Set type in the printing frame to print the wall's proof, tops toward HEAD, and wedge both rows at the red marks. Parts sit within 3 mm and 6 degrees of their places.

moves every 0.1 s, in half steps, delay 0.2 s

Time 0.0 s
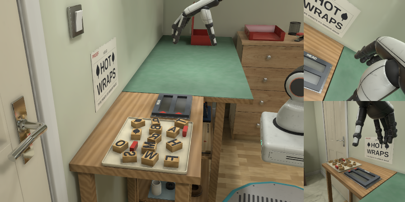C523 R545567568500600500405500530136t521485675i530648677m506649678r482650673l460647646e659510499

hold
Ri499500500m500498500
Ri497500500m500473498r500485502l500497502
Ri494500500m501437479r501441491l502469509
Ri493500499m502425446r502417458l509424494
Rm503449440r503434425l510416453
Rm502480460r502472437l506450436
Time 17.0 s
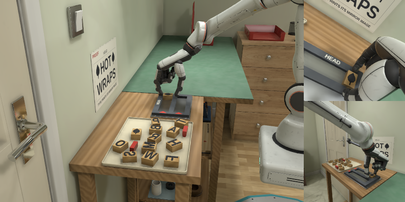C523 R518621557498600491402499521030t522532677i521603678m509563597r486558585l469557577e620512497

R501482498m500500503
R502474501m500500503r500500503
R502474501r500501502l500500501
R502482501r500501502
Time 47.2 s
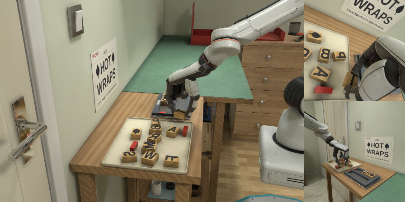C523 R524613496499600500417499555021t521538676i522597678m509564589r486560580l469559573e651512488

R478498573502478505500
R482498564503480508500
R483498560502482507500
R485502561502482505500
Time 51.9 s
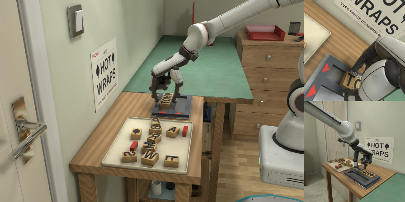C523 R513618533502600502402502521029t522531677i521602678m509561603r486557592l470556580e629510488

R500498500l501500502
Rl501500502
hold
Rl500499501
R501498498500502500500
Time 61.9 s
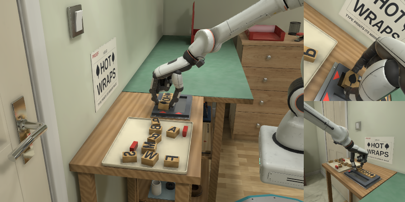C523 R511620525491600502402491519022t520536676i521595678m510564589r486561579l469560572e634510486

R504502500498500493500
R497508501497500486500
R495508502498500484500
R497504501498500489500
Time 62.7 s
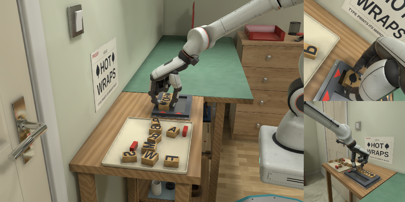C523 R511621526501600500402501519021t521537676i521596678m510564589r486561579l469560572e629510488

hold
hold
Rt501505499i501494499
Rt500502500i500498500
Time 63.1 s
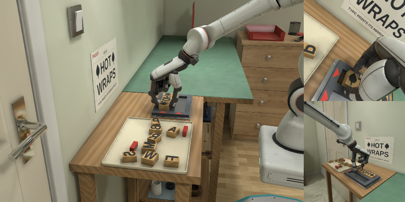C523 R511621526501600500402501519023t521536677i521597678m510564589r486561579l469560572e629510488

Rt500499500i500501500
Rt500499500i500501500
Rt500498500i500502500
Rt500498500i500502500
Rt500496500i500503500
Rm500498506r500500504l501498505
Rm500497510r500498505l500498504
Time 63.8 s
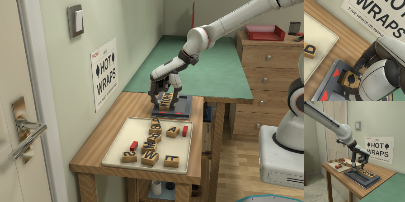C523 R512621526501600500402501519027t520533677i521600678m510564589r486561579l469560572e629510488

Rt501499500i501501500m500497511r500497509l501497508
R502498501m499500509r500499506l500499504
R502492501i500501500m499502505r500500505
R502482501m500501503r500500503l501500502
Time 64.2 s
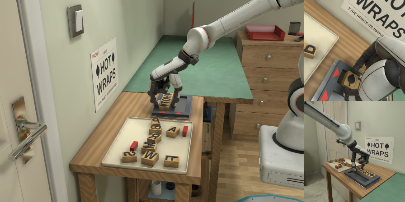C523 R512621526501600500402501519028t521531677i522602678m509561601r486558588l469556580e629510488

R500474500m500500502r500500503l501500502
R500472500m500500502r500500503l501500502
R502480501r500499502l500500503
Rr500499502
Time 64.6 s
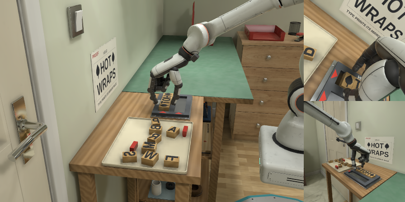C523 R512617526501600500402501519029t521531677i521602678m509562605r486558592l470556582e631510487

R500498500
Rl501499501
hold
hold
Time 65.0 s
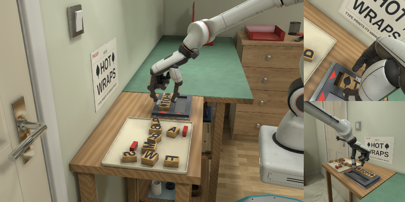C523 R511615526501600500402501519029t521531677i521603678m509562605r486557594l470556584e631510487

R501492487500502500500t500501500i500499500
R496486471t500505499i500495499m500500498r500500498l500500498
R491486441500504500500t500502500i500498500m500500501r499500500l500501500
R485492415500508500500t500501500i500498500m500500501r499500500
R484496397500508500500t500504500i500496500m500500498r500501498l501500498
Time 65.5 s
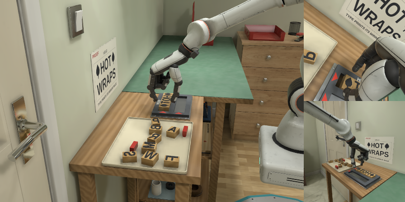C523 R511614522501600500402501521025t521534676i521600678m509562604r486557593l470555584e634510486

R482498390500508500500t501500500i500499500m500501500r501500500l501499500
R483498388500508500500t500504499i500496499m500500499r500500499l500500499
R483498388499508502500t500497500i500501500m500500502r500500502l500500502
R482500390497510501500r500500501
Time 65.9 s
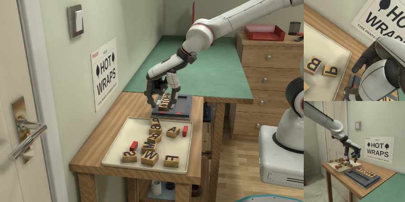C523 R507613499501600501404501527023t522536676i522599678m509562604r486557593l470555583e635510486

R481500388497510501500t500497501
R481500388497508501500
R482500390497508501500
R482500390498508499500
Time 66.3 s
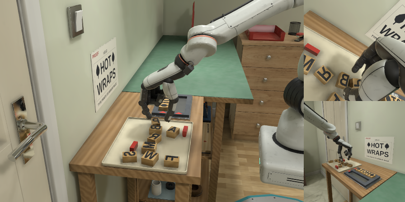C523 R503613475500600501406500534026t521533676i522599678m509561605r486557594l470556585e629510486

R482500390498508499500
R484502397497506501500
R486506409497506501500
R491508434
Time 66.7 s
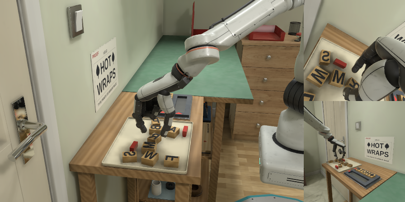C523 R499613450500600501408500540026t521533677i522599678m509562605r486557594l470556585e618511480

R494510459498502499500
R498506484
hold
hold
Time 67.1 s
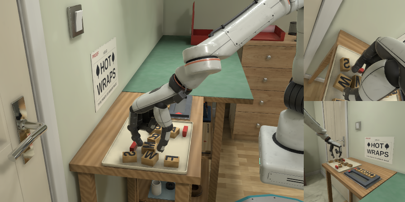C523 R497615437500600501410500543026t521533677i522599678m509562605r486557594l470556585e612513475

hold
R502498501
R502502501
R504510501
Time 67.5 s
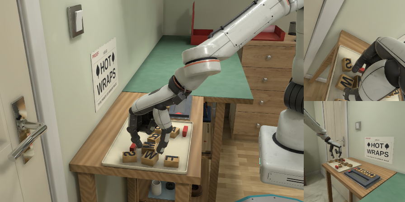C523 R497616437500600500409500542026t521533677i522599678m509562605r486557594l470556585e612513475

R504518501
R502524501
R502524501
R502520501
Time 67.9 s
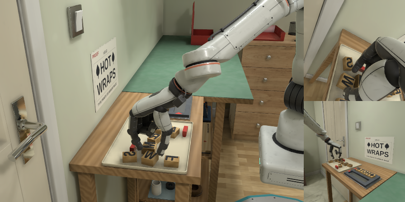C523 R497618437500600500409500542026t521533677i522599678m509562605r486557594l470556585e611513475

R502514501
R501508503
R501504503
hold
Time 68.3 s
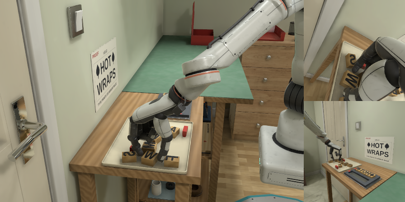C523 R497623437501600500409500542026t521533677i522599678m509562605r486557594l470556585e610514474

hold
R502498501t500504500i500499500
Rt500506500i500493500
Ri500491500
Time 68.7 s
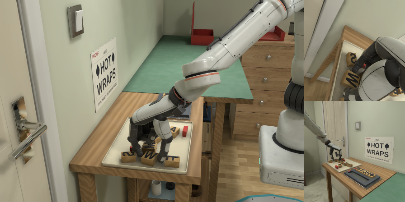C523 R497623437500600500409500542025t522534677i522599678m509562605r486557594l470556585e610514474

Rt500505500i500496500
Rt500502499i500500499
Rt500506498i500496498m500500497r500500497l500500498
Rt500507498i500493498m500499495r500500496l501500496
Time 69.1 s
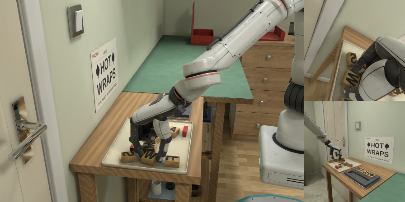C523 R497623437500600500409500542019t522539677i522595678m509562605r486557594l470556585e610514474

Rr500500496l501501496
Ri501494499m500500495r500500496l501501496
Rm500500495r500500496l501501496
Rm500500496r500501496
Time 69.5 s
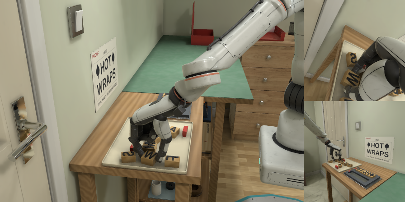C523 R497623437500600500409500542017t521539676i521594677m509561599r486557589l470556580e610514474

R502496501m500500496r500501496l500501497
R502488501m500500496r499501496l500501497
R502478501m500500496r499501496l500501497
R501468503m500501497l500501497
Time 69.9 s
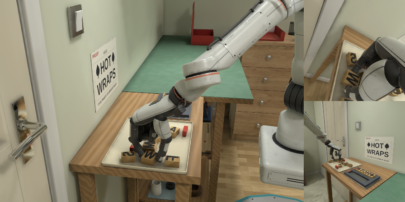C523 R497623437500600500409500542017t521539676i522594677m510561593r486558584l470558576e610514474

R506462507500498500500m500502498r500502498
R538468534498486499500
R574482563498474499500m500502498r500502498l500501499
R590498578498468499500
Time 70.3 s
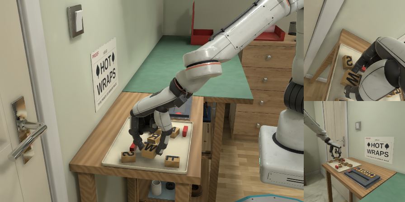C523 R500616440501600500408500538018t521539676i522594677m509563590r486559581l469559573e617512478

R588512572501468498500
R554522544501480498500
R520528516
R501528503
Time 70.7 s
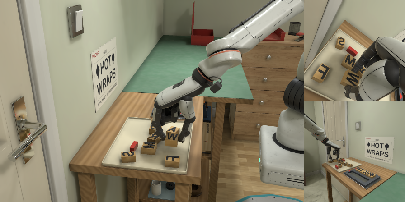C523 R517618453500600500402500518019t521539676i522594677m509564589r486560579l469560572e637510489

R500522500
R500512500
R500510500t501504499i501496499
Rt500501500i500499500
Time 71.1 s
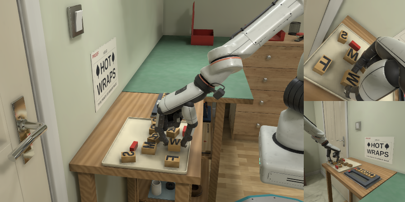C523 R517623453501600500402501518019t521539676i522594677m509564589r486560579l469560572e634510488

R501500503t500499500i500501500
Rt500499500i500501500
Rt500498500i500502500
Rt500498500i500502500
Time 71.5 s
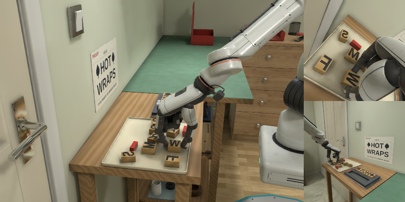C523 R517624454501600500402501518022t521537676i522596678m509564589r486560579l469560572e634510487

hold
Rt500498500m500498507r500500504l501498505
Rt500498500i499501500m500497510r500498505l500498504
Rt500498500m500498511r500497510l501497508
Ri500501500m499500504r500499506l500500505
Rm499500503r500500505l500501504
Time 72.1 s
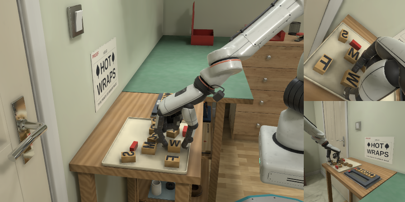C523 R517624454501600500402501518024t521535676i521598678m509561597r486559584l469558576e634510487

Rm500500503r500500503l500500502
R502498501m500500503r500500503
R502492501m500500503r500500503l501499502
R502482501m500501503r500499502
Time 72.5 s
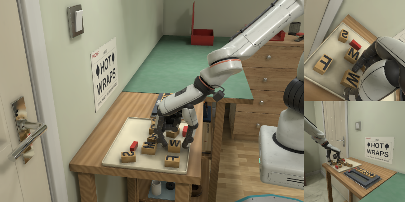C523 R517624454501600500402501518025t521534676i522599678m509561602r486558591l469557582e634510488

R499468502
R499462502500502500500t501497500i500503500l501499501
R501470503500510500500
R502484501500520500500
